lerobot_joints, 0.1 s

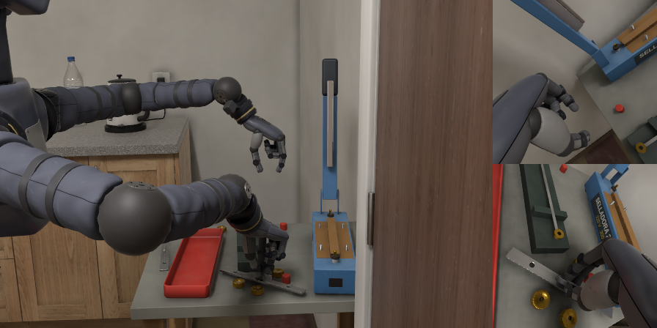R joints 80 42 -95 105 -117 45 -154, 539 -80 28, 1 1 -100, 69 72 1, 0, tips 15 40 124, 24 54 125, 6 54 125, -10 43 56, -22 42 51. L joints 86 57 -81 95 72 -62 28, 621 275 152, 0 0 -100, -97 24 0, 19, tips 15 -23 125, 15 -70 126, 6 -43 74, -10 -41 66, -22 -39 59. Torso joints 676. Base. Camera 374 -1163 525, 13 96 -24, 99 -14 -2
{"right_j1.pos": 79.6, "right_j2.pos": 42.1, "right_j3.pos": -95.3, "right_j4.pos": 104.9, "right_j5.pos": -116.5, "right_j6.pos": 45.0, "right_j7.pos": -154.4, "right_grip.pos": 0, "right_thumb_x.pos": 14.7, "right_thumb_y.pos": 39.5, "right_thumb_z.pos": 123.7, "right_index_x.pos": 23.5, "right_index_y.pos": 53.9, "right_index_z.pos": 125.5, "right_middle_x.pos": 6.4, "right_middle_y.pos": 54.1, "right_middle_z.pos": 124.7, "right_ring_x.pos": -10.0, "right_ring_y.pos": 42.5, "right_ring_z.pos": 56.0, "right_little_x.pos": -21.9, "right_little_y.pos": 41.5, "right_little_z.pos": 50.8, "left_j1.pos": 86.3, "left_j2.pos": 56.6, "left_j3.pos": -81.4, "left_j4.pos": 95.1, "left_j5.pos": 72.0, "left_j6.pos": -62.1, "left_j7.pos": 28.0, "left_grip.pos": 19, "left_thumb_x.pos": 15.2, "left_thumb_y.pos": -23.2, "left_thumb_z.pos": 124.5, "left_index_x.pos": 14.9, "left_index_y.pos": -70.5, "left_index_z.pos": 125.8, "left_middle_x.pos": 6.0, "left_middle_y.pos": -43.2, "left_middle_z.pos": 73.8, "left_ring_x.pos": -10.2, "left_ring_y.pos": -40.5, "left_ring_z.pos": 65.9, "left_little_x.pos": -21.7, "left_little_y.pos": -38.8, "left_little_z.pos": 59.2, "t1.pos": 676.3, "forward.pos": 0.0, "left.pos": 0.0, "turn_left.pos": 0.0}

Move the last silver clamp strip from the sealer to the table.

{"right_j1.pos": 78.8, "right_j2.pos": 41.9, "right_j3.pos": -95.6, "right_j4.pos": 104.5, "right_j5.pos": -117.4, "right_j6.pos": 44.4, "right_j7.pos": -154.2, "right_grip.pos": 0, "right_thumb_x.pos": 16.0, "right_thumb_y.pos": 51.0, "right_thumb_z.pos": 119.5, "right_index_x.pos": 21.8, "right_index_y.pos": 47.0, "right_index_z.pos": 122.6, "right_middle_x.pos": 5.9, "right_middle_y.pos": 48.3, "right_middle_z.pos": 121.9, "right_ring_x.pos": -10.5, "right_ring_y.pos": 42.0, "right_ring_z.pos": 56.7, "right_little_x.pos": -21.6, "right_little_y.pos": 41.5, "right_little_z.pos": 50.7, "left_j1.pos": 86.3, "left_j2.pos": 56.6, "left_j3.pos": -81.4, "left_j4.pos": 95.1, "left_j5.pos": 71.9, "left_j6.pos": -62.0, "left_j7.pos": 28.0, "left_grip.pos": 19, "left_thumb_x.pos": 15.0, "left_thumb_y.pos": -23.2, "left_thumb_z.pos": 124.5, "left_index_x.pos": 14.6, "left_index_y.pos": -70.1, "left_index_z.pos": 125.7, "left_middle_x.pos": 6.0, "left_middle_y.pos": -43.4, "left_middle_z.pos": 74.0, "left_ring_x.pos": -10.2, "left_ring_y.pos": -40.7, "left_ring_z.pos": 65.3, "left_little_x.pos": -21.2, "left_little_y.pos": -39.2, "left_little_z.pos": 59.4, "t1.pos": 676.5, "forward.pos": 0.1, "left.pos": 0.0, "turn_left.pos": 0.0}
